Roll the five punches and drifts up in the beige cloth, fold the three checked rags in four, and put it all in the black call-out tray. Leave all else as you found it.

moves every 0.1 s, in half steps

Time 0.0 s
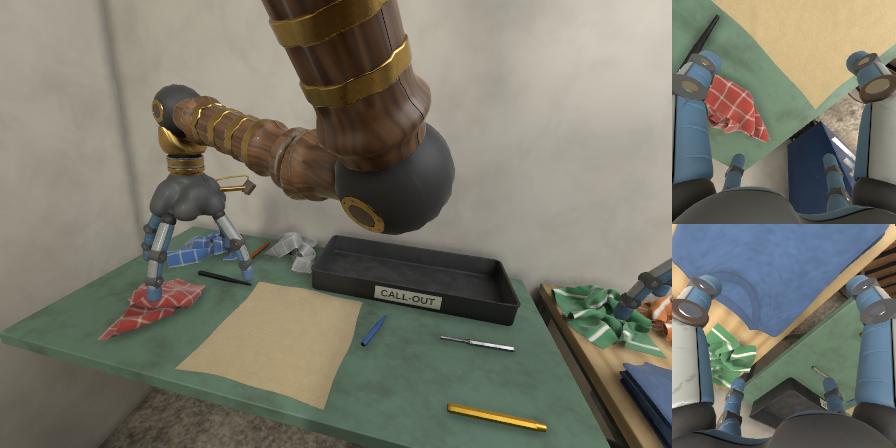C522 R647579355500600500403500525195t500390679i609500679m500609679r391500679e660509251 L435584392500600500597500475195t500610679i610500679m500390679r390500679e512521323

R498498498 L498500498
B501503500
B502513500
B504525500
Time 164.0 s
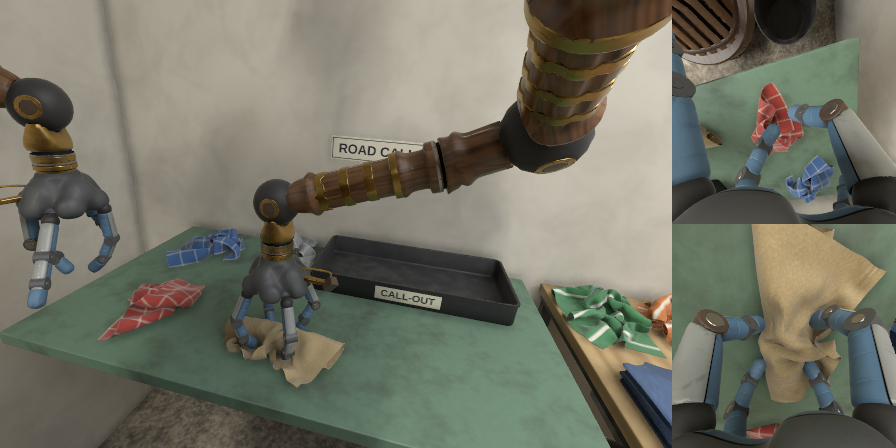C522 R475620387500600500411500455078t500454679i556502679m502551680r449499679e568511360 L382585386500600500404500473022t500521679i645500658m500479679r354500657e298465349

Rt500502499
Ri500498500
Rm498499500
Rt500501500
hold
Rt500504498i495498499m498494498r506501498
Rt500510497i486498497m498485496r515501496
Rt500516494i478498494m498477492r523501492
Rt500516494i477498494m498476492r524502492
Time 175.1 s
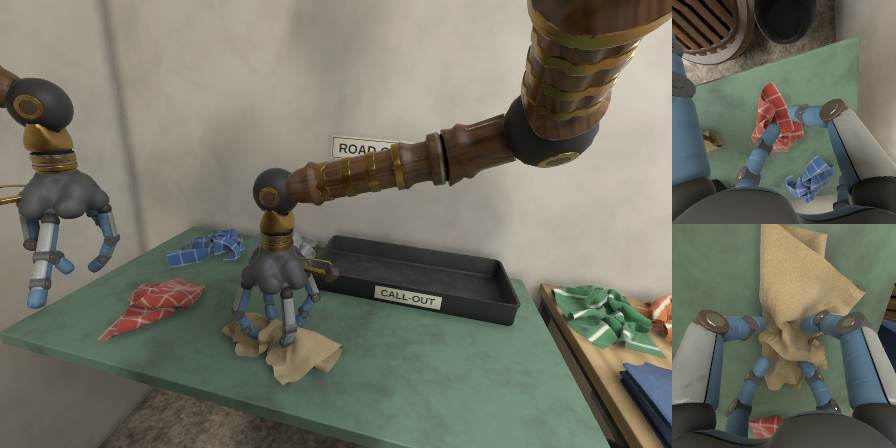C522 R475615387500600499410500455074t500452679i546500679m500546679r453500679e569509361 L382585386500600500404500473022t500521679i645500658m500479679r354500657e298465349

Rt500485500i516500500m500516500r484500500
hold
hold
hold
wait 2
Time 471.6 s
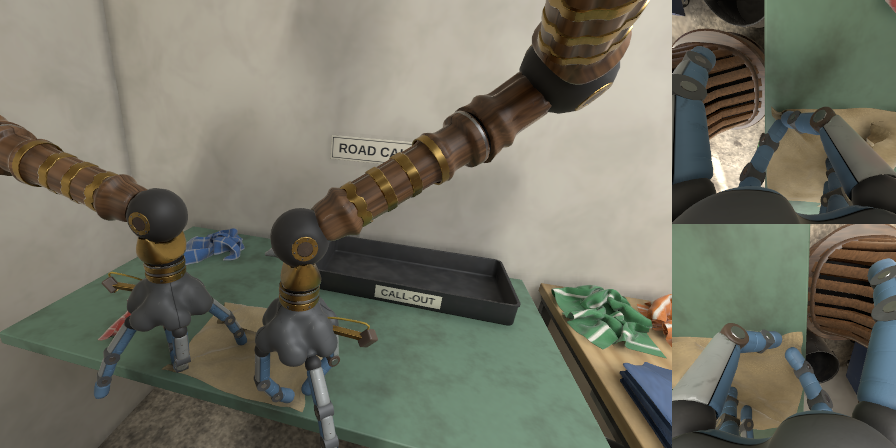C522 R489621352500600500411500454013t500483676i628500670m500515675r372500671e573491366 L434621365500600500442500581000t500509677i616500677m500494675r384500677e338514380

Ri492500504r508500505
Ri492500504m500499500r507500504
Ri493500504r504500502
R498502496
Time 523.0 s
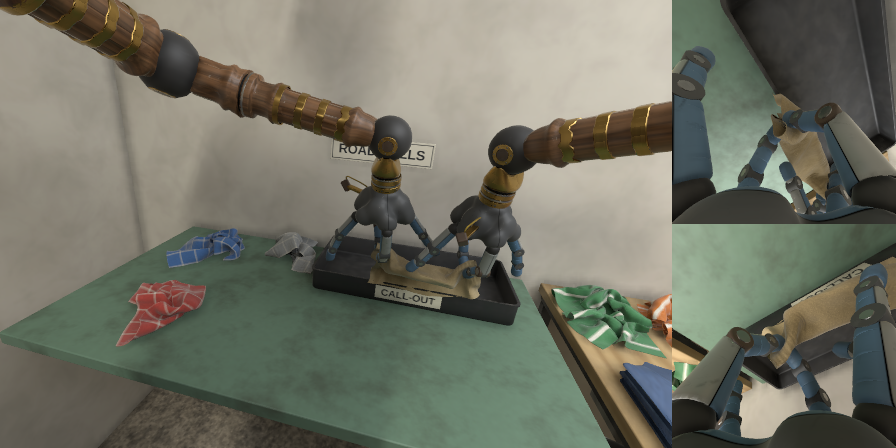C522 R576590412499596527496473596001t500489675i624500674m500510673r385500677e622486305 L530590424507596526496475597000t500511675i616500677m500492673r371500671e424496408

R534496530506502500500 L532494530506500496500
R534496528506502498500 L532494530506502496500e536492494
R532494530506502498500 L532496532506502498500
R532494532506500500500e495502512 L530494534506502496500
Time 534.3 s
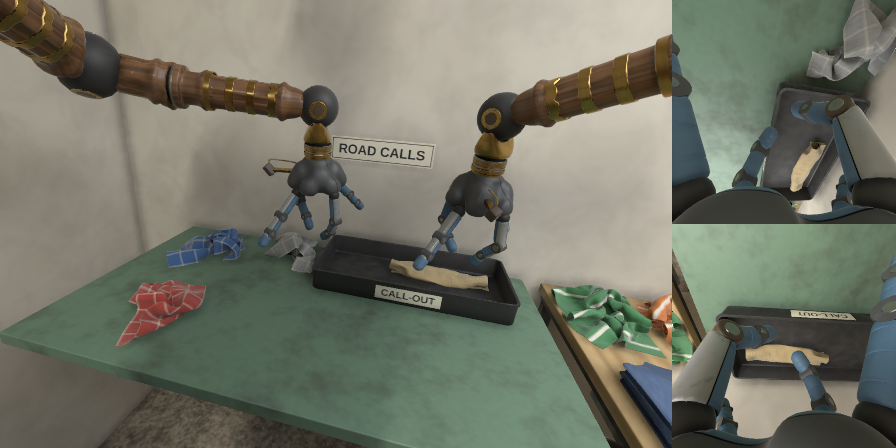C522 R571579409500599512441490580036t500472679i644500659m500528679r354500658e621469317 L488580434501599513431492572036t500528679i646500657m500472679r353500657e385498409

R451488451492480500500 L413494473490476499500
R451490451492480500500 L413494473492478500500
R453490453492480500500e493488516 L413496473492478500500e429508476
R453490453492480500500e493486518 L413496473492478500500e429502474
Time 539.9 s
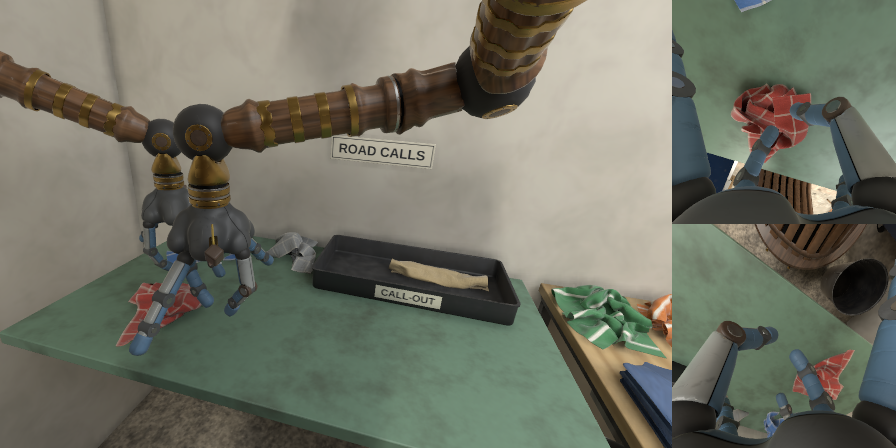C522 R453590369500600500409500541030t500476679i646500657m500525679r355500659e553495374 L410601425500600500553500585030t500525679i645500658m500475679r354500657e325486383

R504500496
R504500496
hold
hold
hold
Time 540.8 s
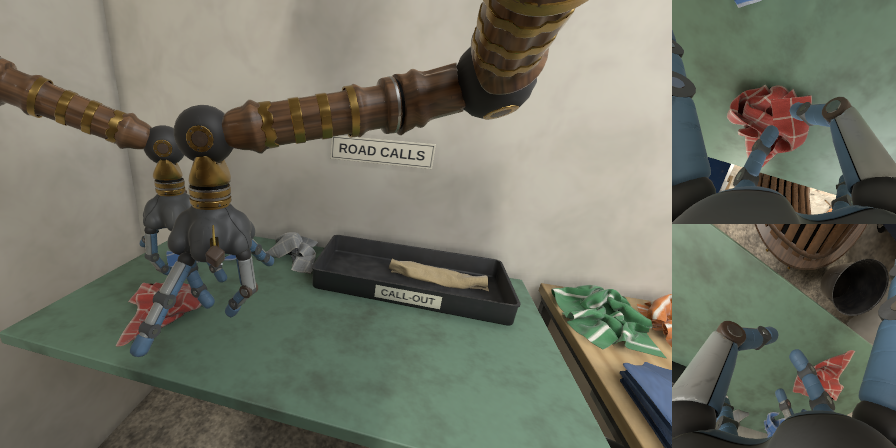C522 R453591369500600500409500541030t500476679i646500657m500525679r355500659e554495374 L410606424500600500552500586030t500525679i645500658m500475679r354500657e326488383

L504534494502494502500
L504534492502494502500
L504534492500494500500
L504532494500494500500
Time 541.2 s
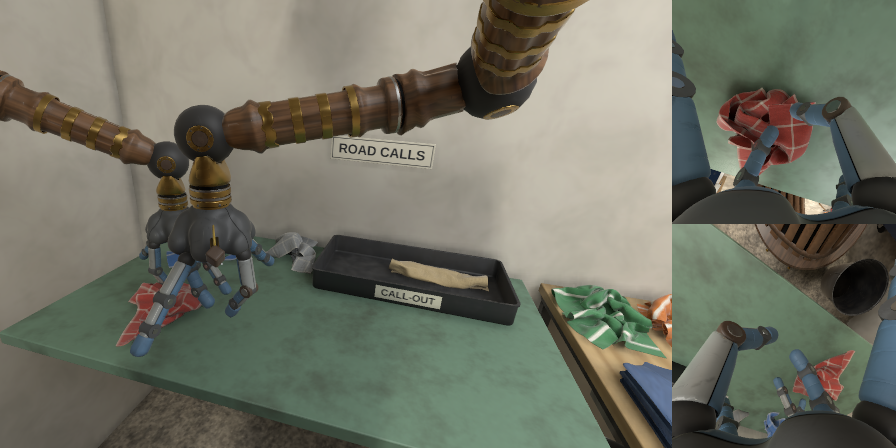C522 R453591369500600500409500541030t500476679i646500657m500525679r355500659e554495374 L411613424500600500548500588030t500525679i645500658m500475679r354500657e328494382

L504526494502494500500
L502516496502496500500
L502508496
hold
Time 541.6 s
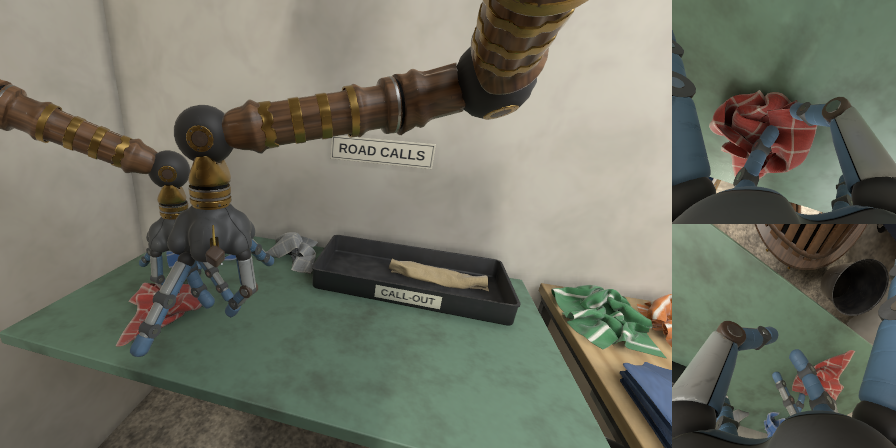C522 R453591369500600500409500541030t500476679i646500657m500525679r355500659e554495374 L411617423500600500545500589030t500525679i645500658m500475679r354500657e329498382

L502498498
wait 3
L502496498
L504496498
hold
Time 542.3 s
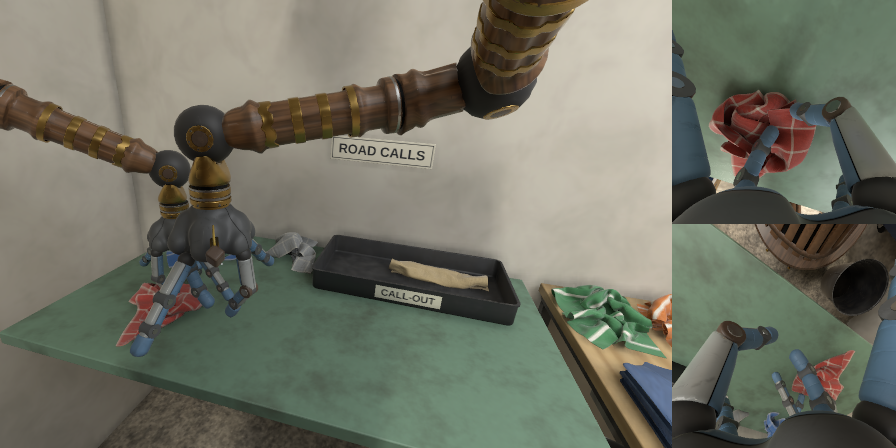C522 R453591369500600500409500541030t500476679i646500657m500525679r355500659e554495374 L412617423500600500545500589030t500525679i645500658m500475679r354500657e329497382

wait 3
L500500496
L500502496
L502502498
L502502498
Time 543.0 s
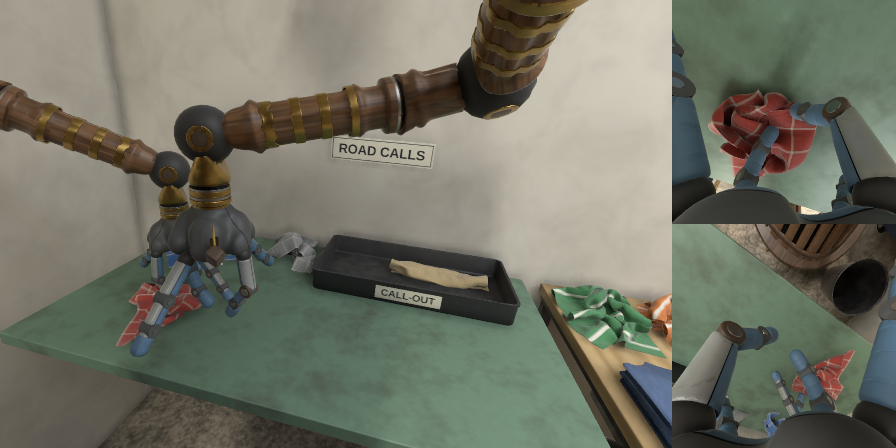C522 R453591369500600500409500541030t500476679i646500657m500525679r355500659e554495374 L412618423500600500545500589030t500525679i645500658m500475679r354500657e329498382

L502502498
L500502498
L500502498
hold
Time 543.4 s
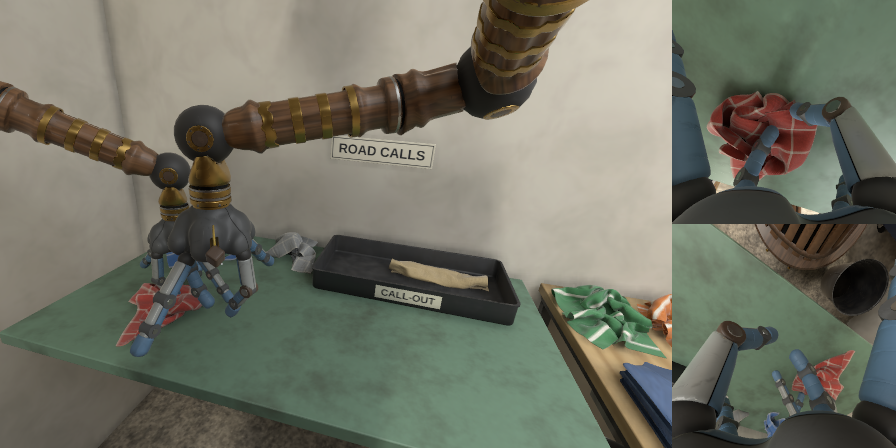C522 R453591369500600500409500541030t500476679i646500657m500525679r355500659e554495374 L412618423500600500545500589030t500525679i645500658m500476679r354500657e330498382

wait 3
L502500498m501499500
L502502498
hold
L500500498
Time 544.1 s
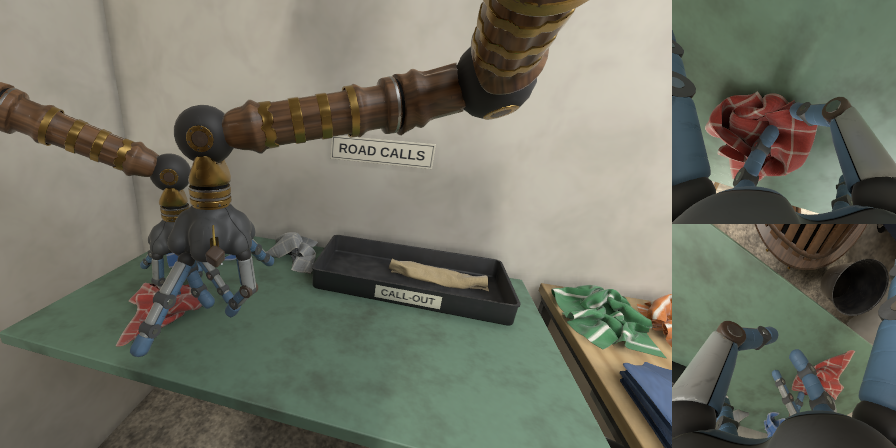C522 R453591369500600500409500541030t500476679i646500657m500525679r355500659e554495374 L412619423500600500545500589029t500525679i645500658m500476678r354500657e330499382

Lm500498501
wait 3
Lt500495500m500503501
hold
L502502498t500495500m500504501
Lt500494500m500505500
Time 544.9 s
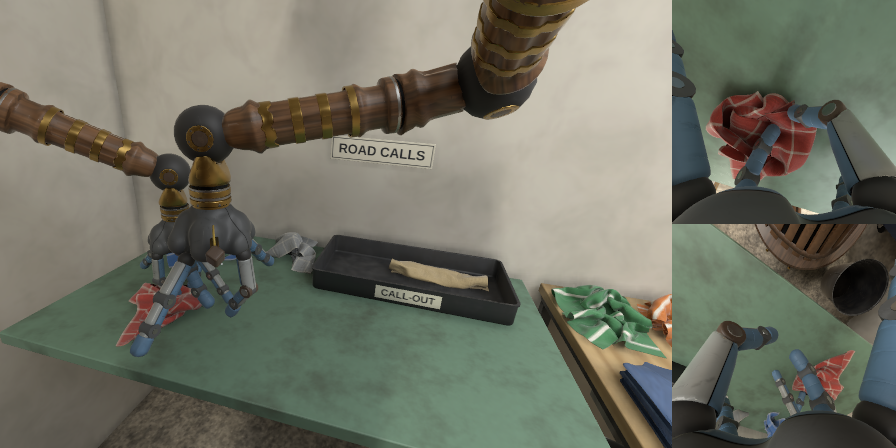C522 R453591369500600500409500541030t500476679i646500657m500525679r355500659e554495374 L412619423500600500545500589021t500520679i645500658m500479679r354500657e330499382

L500500498t500495500m500505500
Lt500494500m500505500
Lt500494499m500505500
L502502498t500494499m500505500
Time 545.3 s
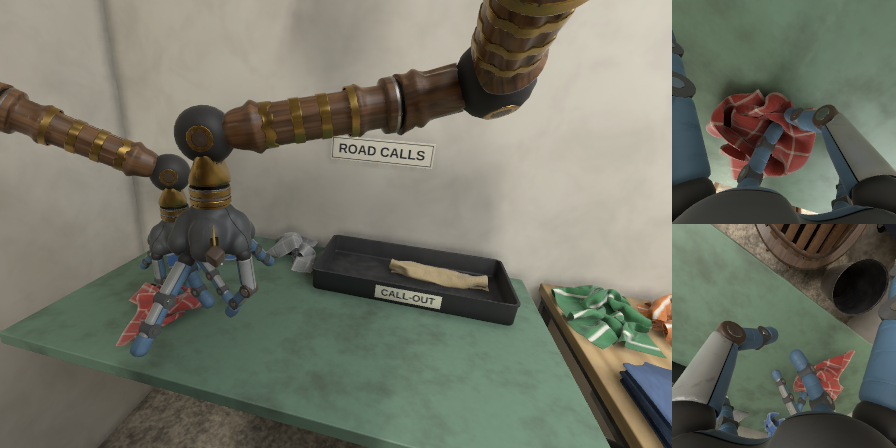C522 R453591369500600500409500541030t500476679i646500657m500525679r355500659e554495374 L411619423500600500545500589009t500514679i645500658m500485679r354500657e330499382

Lt500494499m500505500
L502500498t500495500m500505500
Lt500495500m500499500
Lt500494500m500499500
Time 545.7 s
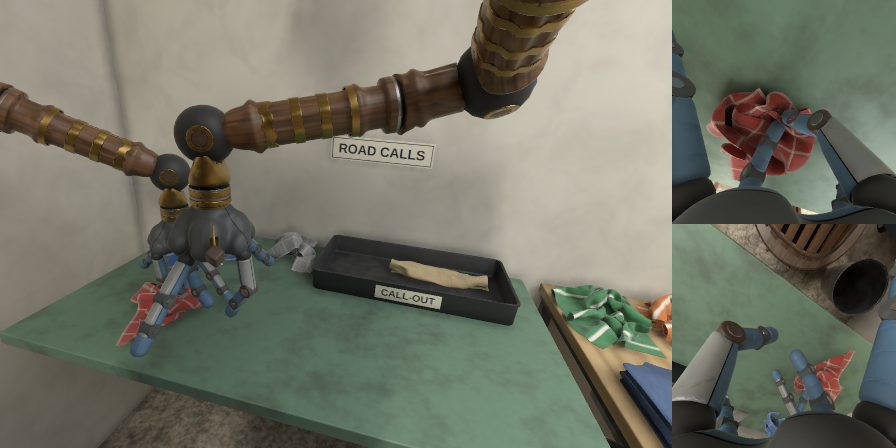C522 R453590369500600500409500541030t500476679i646500657m500525679r355500659e554495374 L412619423500600500545500589002t500510680i645500658m500488680r354500657e330499382

Lt500492500
Lt500494499m500505498r501500501
L502500496t500494495i498500501m500511496r504500504
Lt500491493i494500505m500515493r507500506
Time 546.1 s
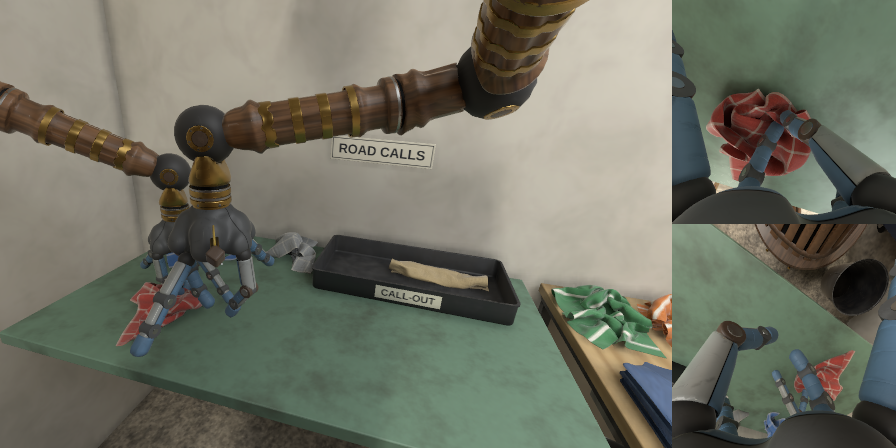C522 R453591369500600500409500541030t500476679i646500657m500525679r355500659e554495374 L412619423500600500545500589001t500507681i644500659m500487680r354500658e330499382

Li490500508m500515493r507500506
Li492500506r508500506
Li494500504r508500506
Li497500502r508500506
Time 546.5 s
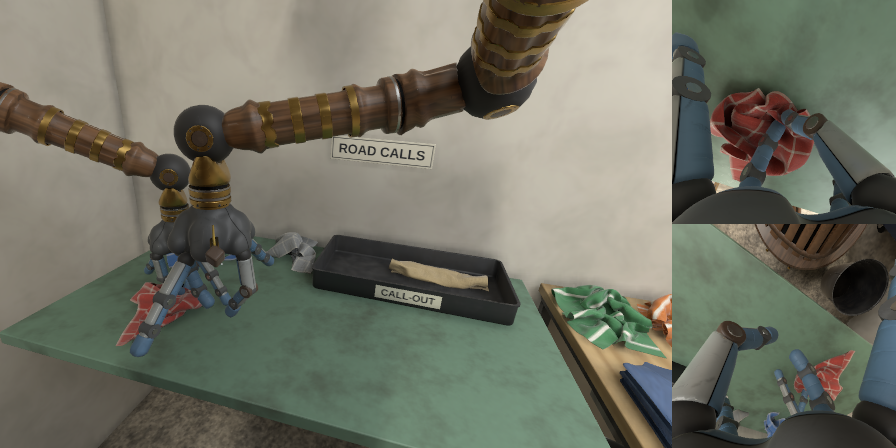C522 R453591369500600500409500541030t500476679i646500657m500525679r355500659e554495374 L412619423500600500545500589000t500508681i631500670m500489679r362500665e330499382

Lr508500505
Lt500486492m500516491r508500505
Li503500498m500517490r508500505
Lt500486491r508500505
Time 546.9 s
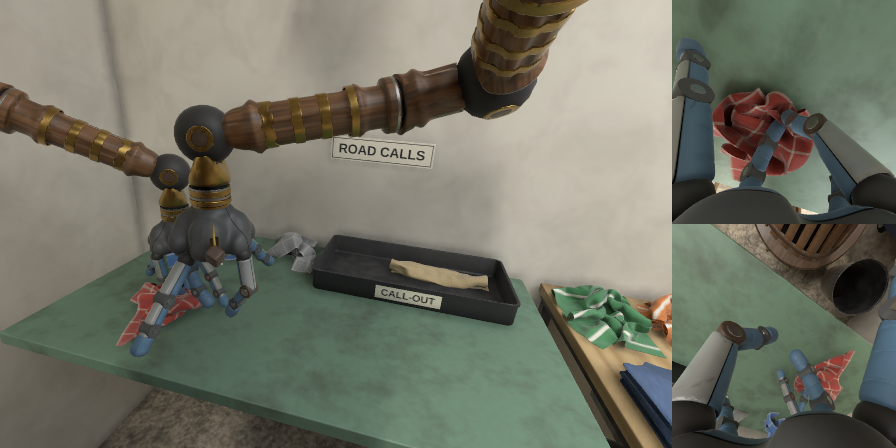C522 R453591369500600500409500541030t500476679i646500657m500525679r355500659e554495374 L412619423500600500545500589000t500508681i626500673m500489679r373500672e330499382

Lr507500504
Lr504500502
hold
Lr502500501
L500494498r502500501
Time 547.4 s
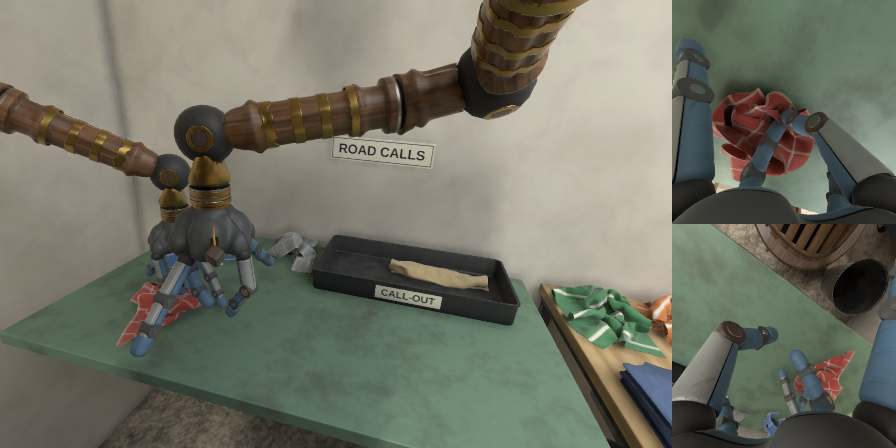C522 R453591369500600500409500541030t500476679i646500657m500525679r355500659e554495374 L412619423500600500545500589000t500509681i627500673m500489679r379500675e330499382

L500488500500498500500
L498478502500496500500
L496464502500494500500r501500500
L494458502500494500500
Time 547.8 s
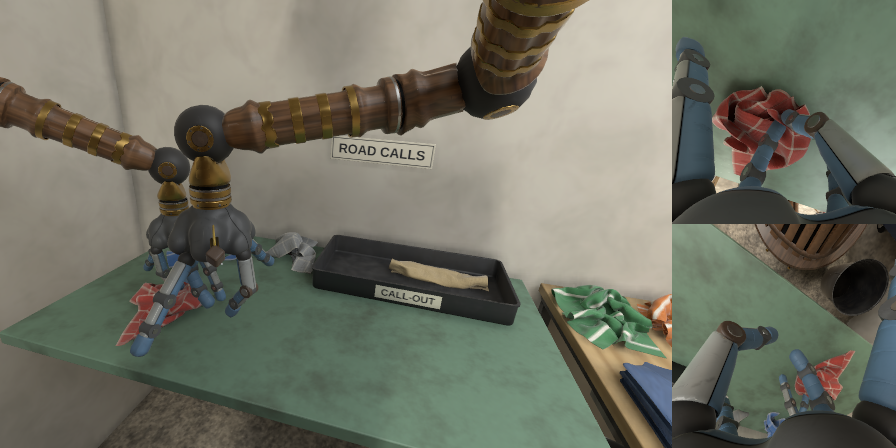C522 R453591369500600500409500541030t500476679i646500657m500525679r355500659e554495374 L411614424500600500543500590000t500509681i627500673m500489679r381500676e328496382

L494456500500492500500r501500500
L496456502500492500500r503500501
L498458504500494500500
L494458504500494500500
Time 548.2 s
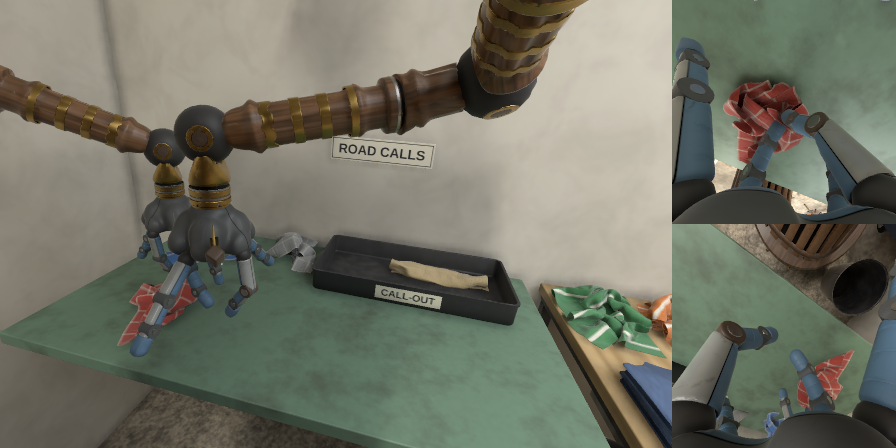C522 R453591369500600500409500541030t500476679i646500657m500525679r355500659e554495374 L410605425500600500538500593000t500509681i627500673m500489679r384500677e325491381

L494456502498494500500
L496462502498494500500
L498472500500496500500
L500482500
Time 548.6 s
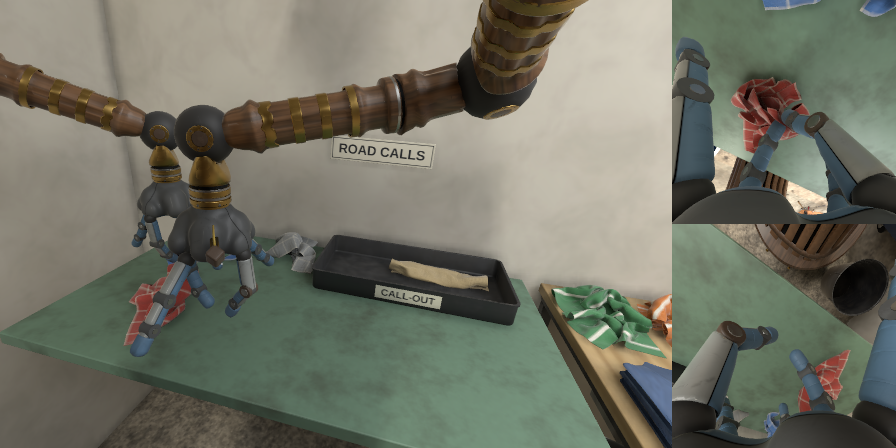C522 R453591369500600500409500541030t500476679i646500657m500525679r355500659e554495374 L408597426500600500534500594000t500509681i627500673m500489679r385500677e323487380

hold
hold
L500500498500498500500
hold
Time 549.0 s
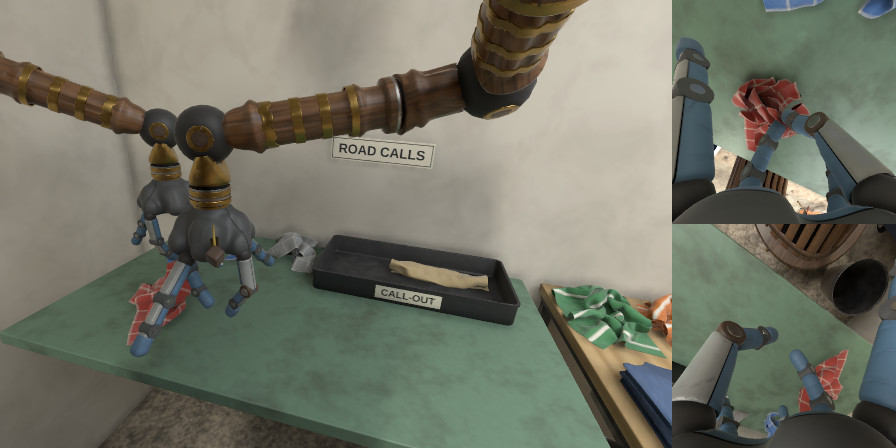C522 R453591369500600500409500541030t500476679i646500657m500525679r355500659e554495374 L408597426500600500533500594000t500509681i627500673m500489679r385500677e323487380

hold
hold
R488500501 L502496498500498502500
R472502504 L500492500500496502500
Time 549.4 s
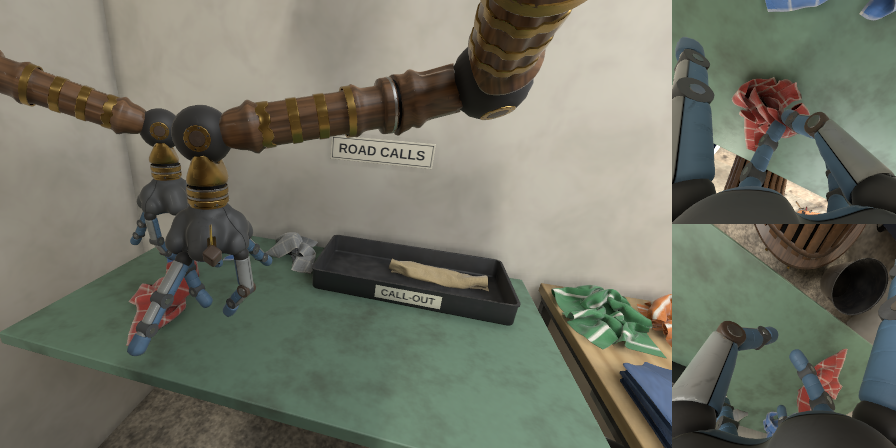C522 R451591369500600500409500542030t500476679i646500657m500525679r355500659e553495374 L408596426500600500532500595000t500509681i627500673m500489679r385500677e323487380

R454504507 L498490502500492500500
R439504509 L498490504500488500500
R431506510e431508514 L498490504500488500500
R431508512e429504514 L498488504500486500500
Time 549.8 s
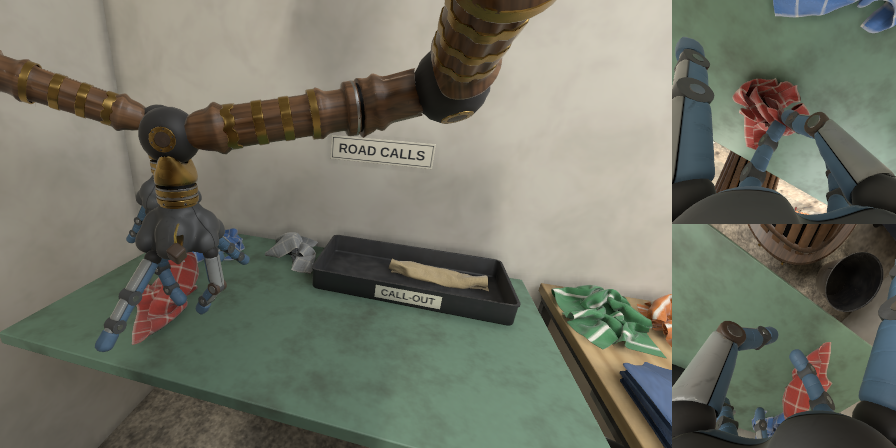C522 R437592372501600500409501541030t500476679i646500657m500525679r355500659e540497377 L407594427500600500524500597000t500509681i627500673m500489679r385500677e323486380

R433508514e431510508 L498488504500486500500
R433510514e434512504 L498490504502486500500
R435512512e434510502 L498492504502486500500
R435514512e434510500 L498492502500486500500
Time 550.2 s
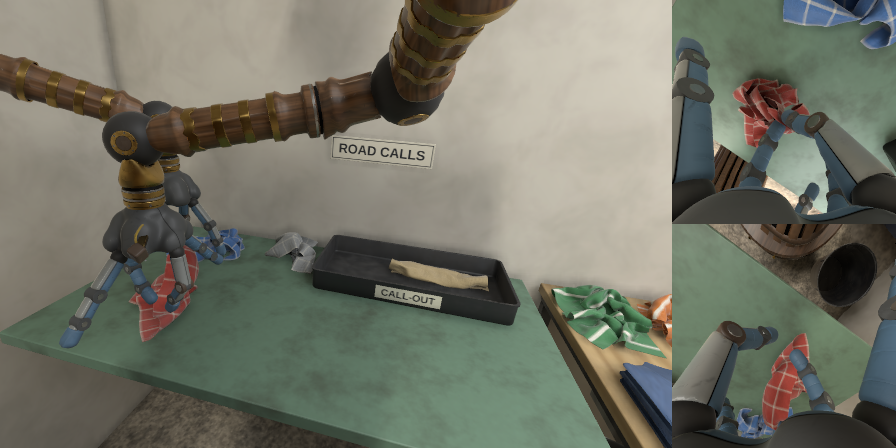C522 R422595376501600500409501542030t500476679i646500657m500525679r355500659e525499379 L406593429500600500513500599000t500509681i627500673m500489679r385500677e322487379

R435518514500502502500e434512498 L498492502500486500500
R437520516 L498492504500488500500
R439524517502504502500 L498492504500490500500
R443528517 L500494502500490502500
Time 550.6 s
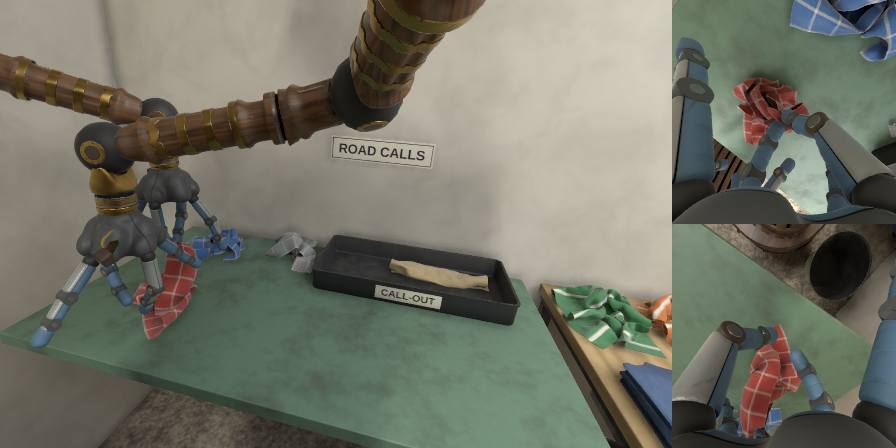C522 R410600379501600499410501543030t500476679i646500657m500525679r355500659e510502377 L406592430500600500505500600000t500509681i627500673m500489679r385500677e321487379

R457524512502502502500 L500496500500490502500
R473518509 L500496500500492500500
R490510503
R498502500502502500500 L502498498
